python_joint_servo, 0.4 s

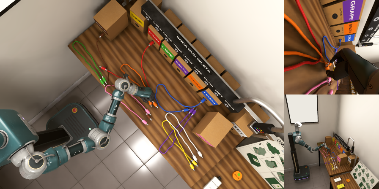R joints 45 17 -43 68 -20 -93 37, 661 -265 32, -16 -64 -75, 90 -40 15, 15, tips 15 26 125, 15 68 126, 7 43 74, -10 40 66, -22 39 59. Torso joints 730. Base. Camera 570 -291 1338, 6 6 -100, 77 -64 1
arm.servo_j([0.788, 0.300, -0.745, 1.185, -0.352, -1.625, 0.653])
arm.gripper.move(0.015)
arm.move_thumb(0.015, 0.026, 0.125)
arm.move_index(0.015, 0.068, 0.126)
arm.move_middle(0.007, 0.043, 0.074)
arm.move_ring(-0.010, 0.040, 0.066)
arm.move_little(-0.022, 0.039, 0.059)
torso.move(0.730)
base.move(0.000, 0.000, 0.000)

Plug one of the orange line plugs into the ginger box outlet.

arm.servo_j([0.756, 0.319, -0.740, 1.191, -0.350, -1.575, 0.671])
arm.gripper.move(0.016)
arm.move_thumb(0.016, 0.026, 0.125)
arm.move_middle(0.007, 0.044, 0.074)
arm.move_little(-0.021, 0.039, 0.059)
base.move(0.000, 0.000, 0.001)
